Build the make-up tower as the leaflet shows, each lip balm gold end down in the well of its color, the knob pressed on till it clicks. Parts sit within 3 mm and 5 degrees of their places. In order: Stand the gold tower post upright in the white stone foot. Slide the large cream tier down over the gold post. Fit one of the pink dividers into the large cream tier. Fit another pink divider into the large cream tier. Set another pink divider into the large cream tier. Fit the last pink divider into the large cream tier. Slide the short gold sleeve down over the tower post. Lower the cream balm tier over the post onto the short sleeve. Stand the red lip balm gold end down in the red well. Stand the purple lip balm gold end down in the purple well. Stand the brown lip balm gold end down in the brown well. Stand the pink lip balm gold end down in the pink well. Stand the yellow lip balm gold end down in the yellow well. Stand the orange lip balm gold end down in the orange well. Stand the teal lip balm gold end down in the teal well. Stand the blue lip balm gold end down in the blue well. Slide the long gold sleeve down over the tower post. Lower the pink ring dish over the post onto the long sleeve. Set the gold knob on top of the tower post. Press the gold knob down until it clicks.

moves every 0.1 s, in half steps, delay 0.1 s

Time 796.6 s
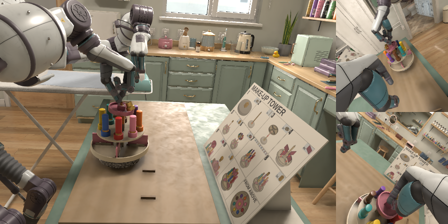C523 R470572439505600500598495521000t515553650i528563654m509554586e400544326 L476572506500600501482499598019t521470653i522415655m509445593e433568623

hold
Rt503511496i502488495
R500492500t504524490i503475487m500500499
R500478500t505530486i504470483m500500497
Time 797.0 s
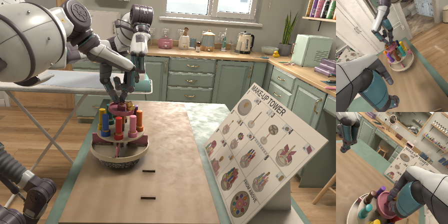C523 R470572439505600500598495521000t519552650i530563654m509554586e400543326 L476572506500600501482499598019t521470653i522415655m509445593e433568623

R500464500t505524489i505475487
R500456500t506506496i505494496m500500502
R502454500502496502500t504483502i501516502m500500507
R506458498508488508500t503474503i500525503m500500509
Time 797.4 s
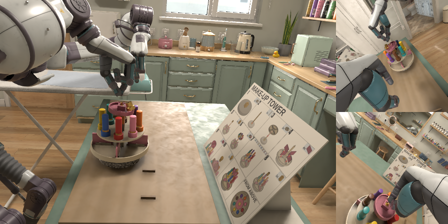C523 R470563439505600501598495522000t516554648i527563653m509554585e401540327 L476572506500600501482499598019t521470653i522415655m509445593e433568623

R510468496514478514500t501475503i498524504e492506494
R514486494520468520500t500486502i498513502
R518500492522462524500t501496501i498503500
R520506492524460526500t502500501i498499499
